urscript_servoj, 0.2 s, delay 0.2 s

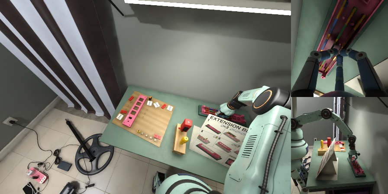R joints 21 62 72 5 37 155, 590 -230 48, 9 -1 -100, -100 0 -9, 6, tips 0 -13 145, 8 6 144, -8 5 144. Torso joints 319. Base. Camera 40 231 803, 58 17 -79, 29 -96 0
servoj([0.3726, 1.0762, 1.2588, 0.0810, 0.6531, 2.7126])
rq_move(245)
set_thumb([0.000, -0.013, 0.145])
set_index([0.008, 0.006, 0.144])
set_middle([-0.008, 0.005, 0.144])
set_torso([0.319])
set_base([0.000, 0.000, 0.0000])

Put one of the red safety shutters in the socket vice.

servoj([0.3329, 0.9717, 1.4048, 0.0705, 0.6142, 2.5541])
rq_move(231)
set_thumb([0.000, -0.015, 0.146])
set_index([0.013, 0.008, 0.146])
set_middle([-0.013, 0.007, 0.146])
set_base([0.000, 0.000, 0.0001])
